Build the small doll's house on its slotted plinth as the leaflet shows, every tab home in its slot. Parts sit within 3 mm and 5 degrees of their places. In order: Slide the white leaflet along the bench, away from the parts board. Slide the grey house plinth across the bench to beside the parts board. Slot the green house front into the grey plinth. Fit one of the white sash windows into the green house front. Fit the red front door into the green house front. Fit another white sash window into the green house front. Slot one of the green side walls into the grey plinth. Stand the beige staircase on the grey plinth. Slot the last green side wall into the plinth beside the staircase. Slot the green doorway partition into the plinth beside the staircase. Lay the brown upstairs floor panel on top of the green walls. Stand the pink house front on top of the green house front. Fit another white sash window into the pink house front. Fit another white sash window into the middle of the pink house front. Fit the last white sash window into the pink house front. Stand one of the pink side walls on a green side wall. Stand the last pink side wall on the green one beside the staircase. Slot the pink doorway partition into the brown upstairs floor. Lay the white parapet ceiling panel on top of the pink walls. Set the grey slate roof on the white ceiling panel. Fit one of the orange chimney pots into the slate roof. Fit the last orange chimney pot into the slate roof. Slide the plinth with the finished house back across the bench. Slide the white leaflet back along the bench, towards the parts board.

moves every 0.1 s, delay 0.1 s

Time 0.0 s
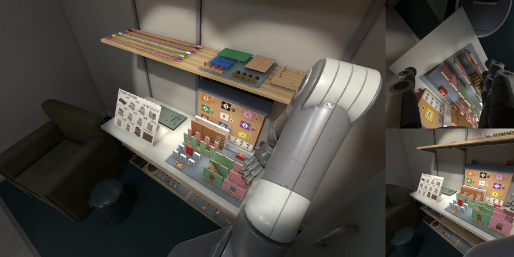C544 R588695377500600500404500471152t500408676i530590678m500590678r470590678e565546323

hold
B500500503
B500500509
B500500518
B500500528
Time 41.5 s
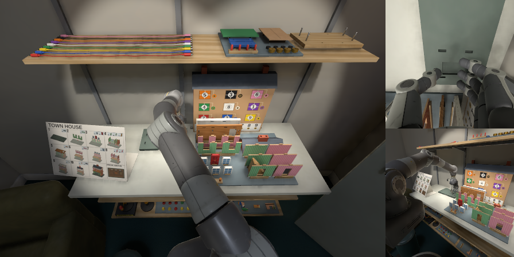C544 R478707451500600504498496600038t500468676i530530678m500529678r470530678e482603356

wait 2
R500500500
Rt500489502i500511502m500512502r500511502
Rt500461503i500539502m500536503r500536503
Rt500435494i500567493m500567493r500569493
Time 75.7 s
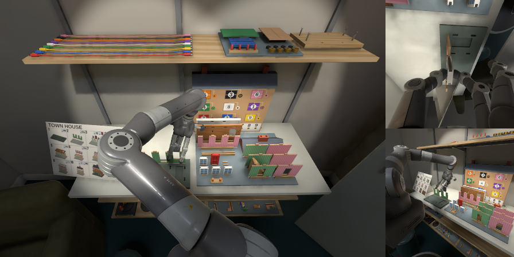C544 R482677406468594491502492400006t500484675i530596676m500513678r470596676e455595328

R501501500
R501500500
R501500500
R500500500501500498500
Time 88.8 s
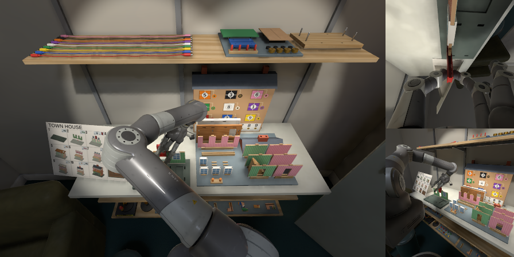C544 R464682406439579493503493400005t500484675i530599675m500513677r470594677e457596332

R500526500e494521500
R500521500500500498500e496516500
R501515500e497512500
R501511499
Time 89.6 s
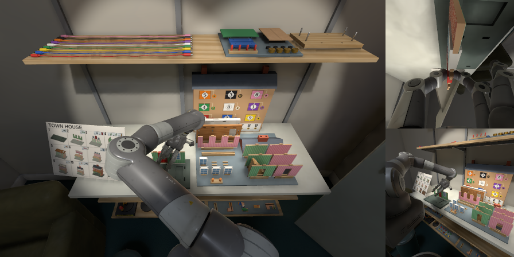C544 R463695406441581493502493400005t500484675i530599675m500513677r470594677e455606333

R501500500
hold
hold
hold
Rt500513495m500479491
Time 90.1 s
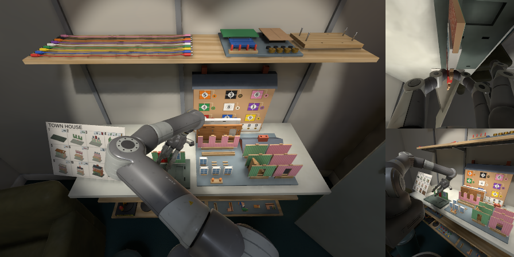C544 R463694406442581492502492400005t500484675i530599675m500513677r470594677e455606332

Rt500502499m500496499
Rt500499500m500501500
Rt500498500m500502500
Rt500497500m500503500
Rt500494500i500505497m500506500r500506497
Rt500493500i500514491m500507500r500517491
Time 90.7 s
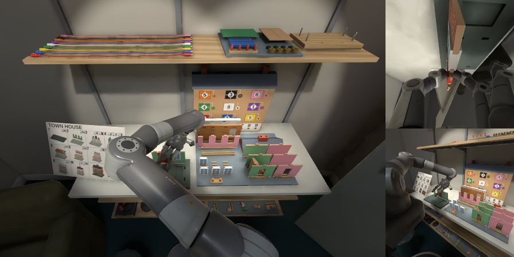C544 R464695406442581492502492400012t500481675i530599675m500516678r470594677e455606332

Rt500495500i500515491m500505500r500520488
Ri500515490r500516490
Ri500513490r500515489
Ri500508493r500511492
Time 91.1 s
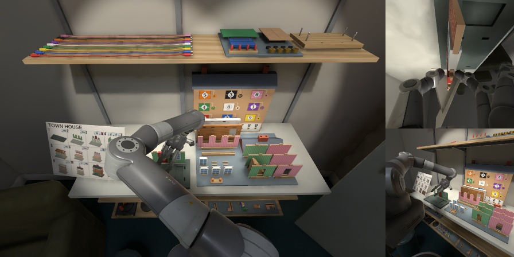C544 R464695406442581492502492400023t500476675i530617664m500522678r470614665e454606332

Ri500505495r500508494
R500498500i500504496
R500493500i500503497r500501499
R500487500i500503497
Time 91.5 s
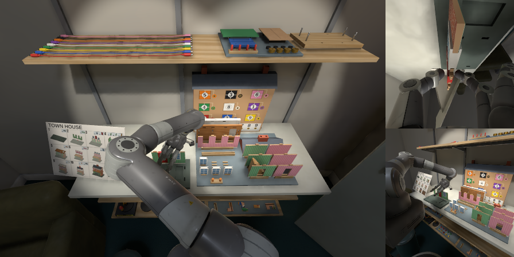C544 R464693406442581492502492400023t500475675i530619662m500522678r470623658e455605332

R500483500
R506482500500500499500i500506495r500502498
R521483501500500498500i500507494
R536485501501500497500i500508493
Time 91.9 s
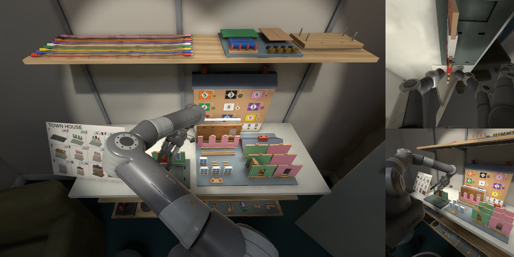C544 R466687406443582493502493400023t500475675i530620661m500522678r470623659e455600331

R545491499500500497500i500503497r500503497e514488512
R548496496500500497500e516491515
R549500494500500497500e517492515
R549503492500500496500
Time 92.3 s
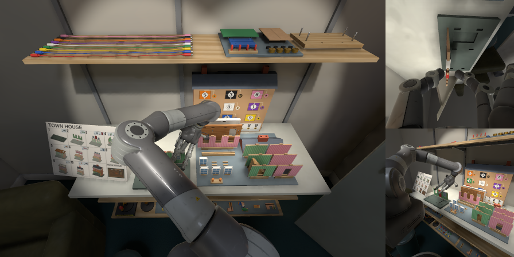C544 R486683405446584494502494400023t500475675i530624657m500522678r470623659e462595336

R548507491500500496500
R547509491500500497500
R548511490499500497500
R547512489499500496500
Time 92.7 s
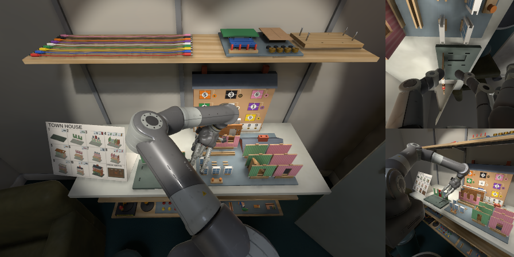C544 R508686401450587494501494400023t500475675i530624657m500522678r470622659e470592344

R546513489500500496500
R546514489500500497500e520508518
R547513489500500497500e522509518
R546513489500500496500e523509517
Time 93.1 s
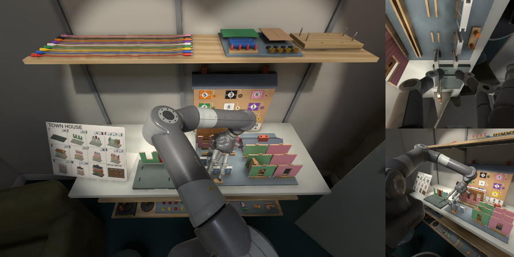C544 R529692396454589494501493400023t500475675i530624657m500522678r470622659e480594352

R544513489500500496500e523510516
R539512490500500497500e522510514
R530509493
R519505495500500498500
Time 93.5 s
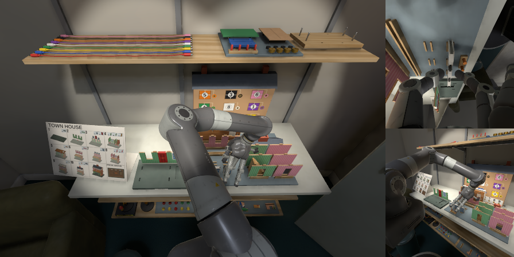C544 R548698391458590494501493400023t500475675i530624657m500522678r470622659e493598360

R509502497
hold
hold
hold
hold
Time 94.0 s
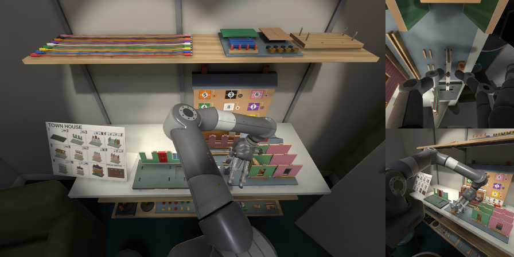C544 R551699390459591494501493400023t500475675i530624657m500522678r470622659e494599361

hold
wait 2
R500509501
R499517501500499500500
R499519501
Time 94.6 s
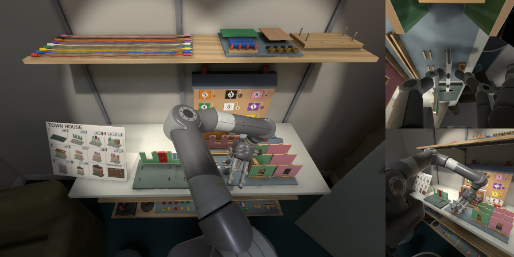C544 R551701390459591494501493400023t500475675i530624657m500522678r470622659e494600362

R500516500
R501509500
hold
hold
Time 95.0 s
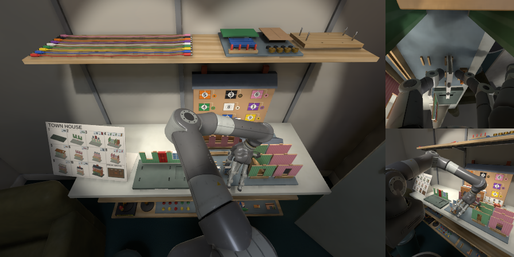C544 R551707390459591493502493400023t500475675i530624657m500522678r470622659e494605363

Rt500503500m500496500r500502498
Rm500495500
Rt500504500
Rt500504500m500495500
Rm500495500
